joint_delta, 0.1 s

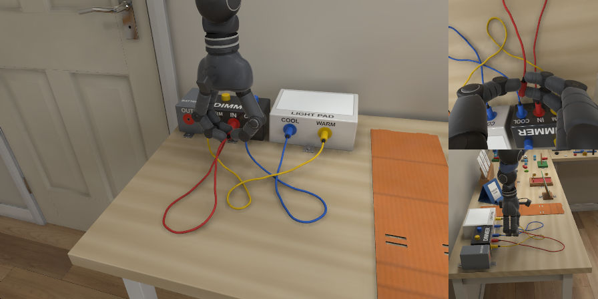R joints 105 12 -117 91 -70 15 78, 779 24 824, -4 -5 -100, 0 100 -5, 4, tips 0 -15 158, 15 11 159, -15 13 159. Torso joints 613. Camera 269 -295 1191, 70 46 -55, 51 -86 -7

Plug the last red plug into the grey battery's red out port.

R496450505474495507450496t500515491i500487493m500487493
